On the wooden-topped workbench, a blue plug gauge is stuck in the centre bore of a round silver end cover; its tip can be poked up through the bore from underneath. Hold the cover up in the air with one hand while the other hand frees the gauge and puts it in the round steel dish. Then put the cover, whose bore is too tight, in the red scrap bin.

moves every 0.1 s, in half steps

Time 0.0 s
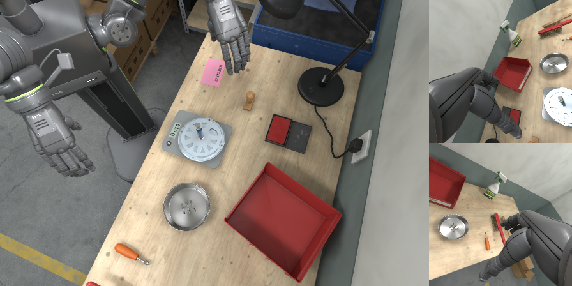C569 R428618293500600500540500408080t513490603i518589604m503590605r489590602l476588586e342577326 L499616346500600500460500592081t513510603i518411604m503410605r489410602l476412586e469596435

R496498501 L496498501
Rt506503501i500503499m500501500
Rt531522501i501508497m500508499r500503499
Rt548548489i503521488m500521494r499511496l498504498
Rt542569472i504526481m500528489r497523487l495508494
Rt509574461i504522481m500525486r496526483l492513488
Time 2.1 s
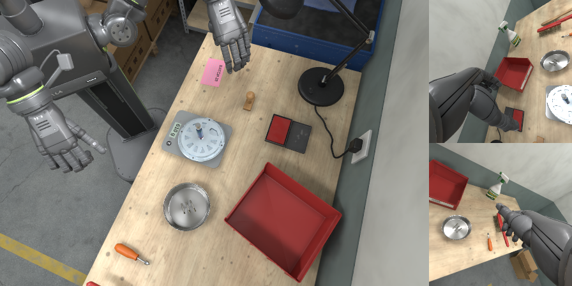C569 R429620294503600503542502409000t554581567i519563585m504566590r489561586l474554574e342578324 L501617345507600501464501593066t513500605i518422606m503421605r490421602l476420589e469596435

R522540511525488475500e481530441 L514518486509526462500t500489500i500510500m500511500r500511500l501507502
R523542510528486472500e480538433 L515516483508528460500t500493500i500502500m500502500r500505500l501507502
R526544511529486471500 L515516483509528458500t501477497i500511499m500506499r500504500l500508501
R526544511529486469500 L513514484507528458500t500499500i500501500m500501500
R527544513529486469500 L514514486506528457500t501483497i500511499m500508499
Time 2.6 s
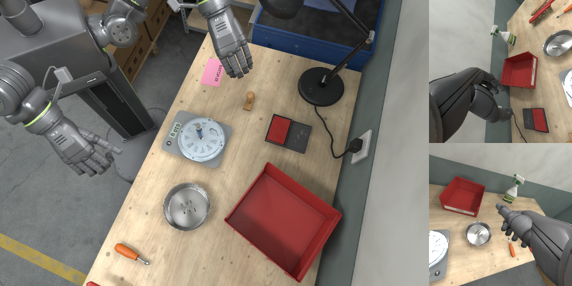C569 R435628296520595523551510415000t554581567i519565587m504567592r489563588l474555576e338585312 L505620342535594503483503599035t513481604i518435605m503432605r490431602l477430592e471597434

R527546513527486470500 L512514487507528458500t499508500i500498500m500501500
R527546513528486472500 L511516485509528458500t500507500e503502501
R526546511529486471500 L509518484509528458500
R526546511529486471500 L509522484508528456500t500505501
R526546511529486469500 L507526484508528456500
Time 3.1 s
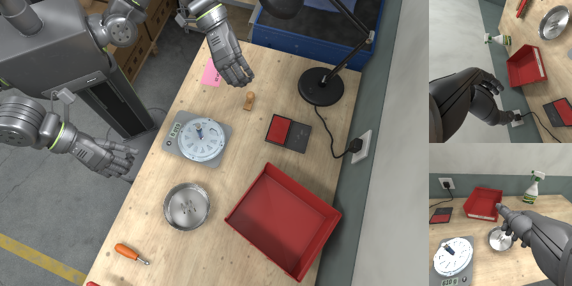C569 R442638300535583544562515423000t554581567i519565587m504567592r489563588l474555576e336594301 L509624338561579499504499600043t513488604i518433605m503433605r490432602l477431592e472598434

R527548513527486470500 L506534487509528458500
R527548513527486470500 L506542487509528458500
R529548512529486471500 L506552487507528458500
R529548512529486471500 L505558485508528460500
R529548512529486471500 L505558485508528460500
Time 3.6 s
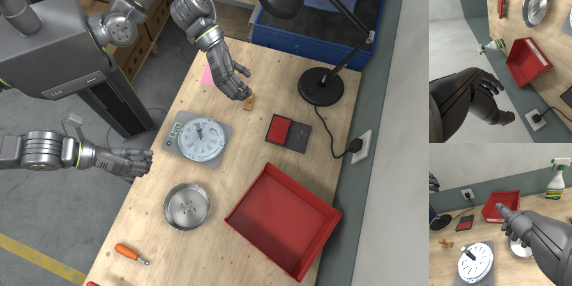C569 R449647303545564563573515433000t554581567i519565587m504567592r489563588l474555576e336610290 L512632335581557488522489597044t513489605i518433605m503433605r490432602l477431592e474602436

R529548512529486471500 L507554484508530460500
R529548512527486470500 L507546486507530458500
R529548514527486470500 L510538487507530458500
R527548515529486471500 L511530489506528457500
R527548515529486471500 L511522489506528457500
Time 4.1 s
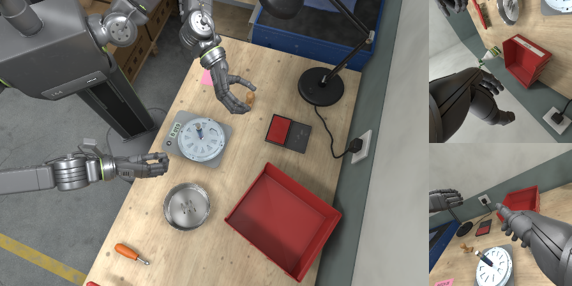C569 R455657306548540578582512444000t554581567i519565587m504567592r489563588l474555576e340636283 L515641331590533473536475590044t513489605i518433605m503433605r490432602l477431592e478609437

R526550516529488471500 L509516490505528457500
R523550519529488469500 L508510493507528458500
R520548524529488469500 L506508493507528458500
R517548528529486471500 L505506496507526458500
R513542527526488474500 L503506497506524461500
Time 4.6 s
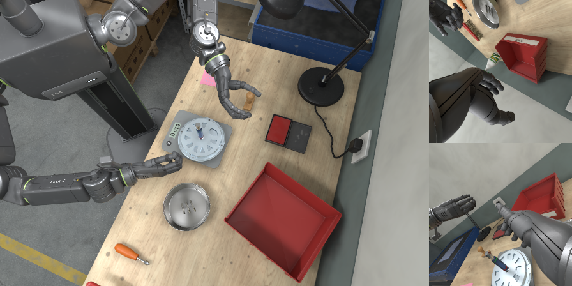C569 R461666310545513588589505454000t554581567i519565587m504567592r489563588l474555576e346668288 L517643329589507455544459580044t513489605i518433605m503433605r490432602l477431592e480614439

R509534522522490479500 L502506499507522463500
R504522516514494486500 L500504500504516473500
L498500501502510484500
hold
hold
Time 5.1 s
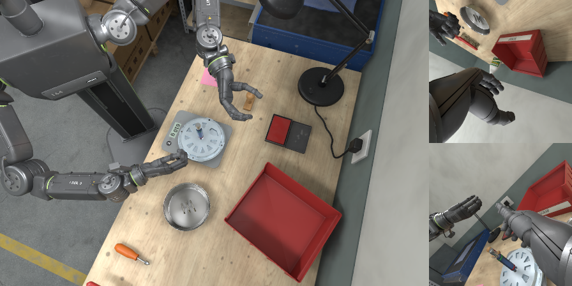C569 R462670313541500591591500459000t554581567i519565587m504567592r489563588l474555576e349680294 L518644328584493446544449574044t513489605i518433605m503433605r490432602l477431592e481617440

L496498501
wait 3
R495498504 L494496502
R495496504
hold
hold
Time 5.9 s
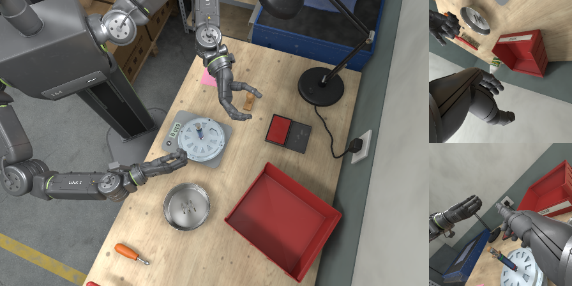C569 R462670314541500591591500459000t554581567i519565587m504567592r489563588l474555576e349680294 L517643328584493446544449574044t513489605i518433605m503433605r490432602l477431592e481617440

hold
R530510527 L497500503502504495500
R562520553 L497500503504508488500
R588530575e587500545 L497504503506514476500
R595534583e592496552 L497506503506520467500
R582542588 L493508505509524462500
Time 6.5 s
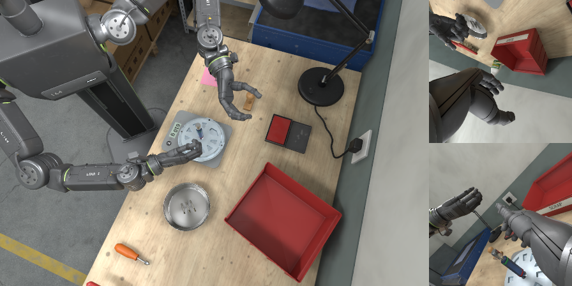C569 R474674323541500591591500459000t554581567i519565587m504568592r489563588l474555576e361680300 L517644328579486440543442570044t513489605i518433605m503433605r490432602l477431592e480618441

R563548593 L491510506511526461500
R534544590 L488512507512526461500
R512534584i500494497m500493496r501493496l501495497 L488512507512526459500
R498522570i500490494m500489493r501489493l501492494 L487514510512526459500
R494512554i500490493m500489493r501490493l501492494 L487518510512528461500
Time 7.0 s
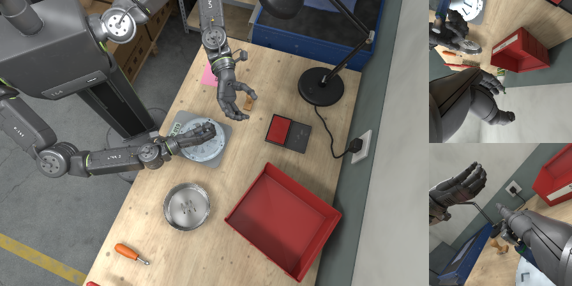C569 R482683341541500591591500459000t554581567i519559584m504561588r490557584l474551573e368685309 L515646329560471425535426557044t513489605i518433605m503433605r490432602l477431592e480622444

R493506537i499492492m500491492r500491492l501494493 L485520512513528463500
R495502526i499493492m500492491r500492491l501495493 L484522513515528462500
Ri500494492m500493491r500493491l499500500 L483524517515528462500
R496500510t499500500i500495492m501494491r500495491l499501502 L482528520515528462500
Ri500495491m501494490r500495491 L481532523514528464500
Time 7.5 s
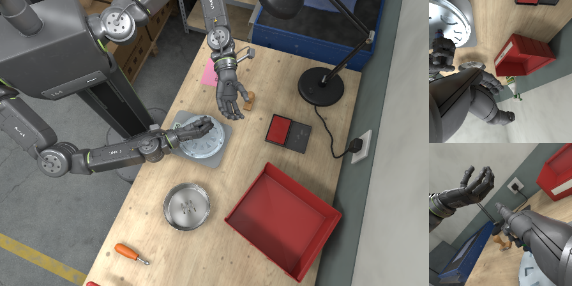C569 R482683345541500591591500459000t555580567i519548571m504548574r490545570l475546568e368686309 L511651331535467412523413543044t513489605i518433605m503433605r490432602l477431592e478626448

Ri500495491m500495490r500495490 L480534525516528464500
Ri500495491m500495490r500501502 L478534526516530464500
Ri501500500m500498496r500501500l500499499 L479536528516530466500
Ri500500499r500500499 L478540530517532467500
R497500499i500500499m500500499r500499498l500499498 L476544533517532467500
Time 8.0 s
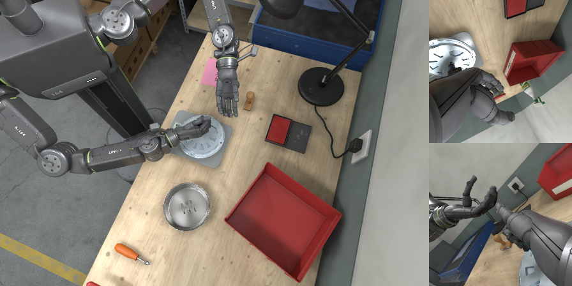C569 R482683346541500591591500459000t555580567i519543564m505542563r490542566l475546568e368686309 L507659336507471404507405529044t513489605i518433605m503433605r490432602l477431592e476630452

Rm500500498r500499498l500498498 L476546537517532467500
Ri500499497m500500497r500499497l500498498 L475546540518532469500
Ri500499497m500500497l500498497 L476548542520534468500
Ri500499497m500500497r500499497 L475550546521534470500
Ri500499496m500500496r500499497 L475552551521534472500
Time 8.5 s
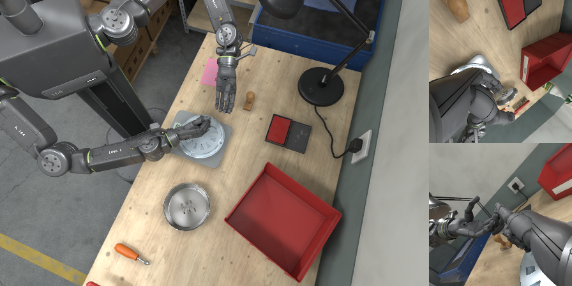C569 R482683346541500591591500459000t555580567i519542562m505542560r490540563l475543565e368686309 L501670344479486403491402516044t513489605i518433605m503433605r490432602l477431592e474631455

Rm500500496r500499497l501499498 L475554555520536475500
Ri500499496m500500496r500499497 L473556558520536475500
R497500497i500499496m500500496r500499497 L475556557520536475500
R497492497r500499497l500499498 L479546549518530480500
R497480497i500500496m500500496r500500497 L483534539516524485500
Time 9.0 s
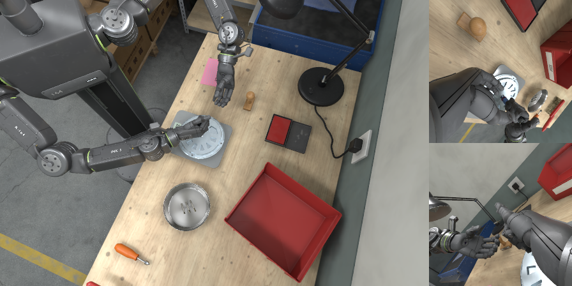C569 R482683346541501591591500459000t556579567i519540559m504542556r490539559l475542562e368685309 L496682356455505411476403507044t513489605i518433605m503433605r490432602l477431592e471630457

R497456497r500500497 L490520523509516490500
R498430501i500500496m500501497r500500497l500499498 L492508512
R497408503i500500497m500501497r500500497
R495396504i500500497m500501497r500500497
R494406502i500500497m500501496r500500497l500499498 L496498501
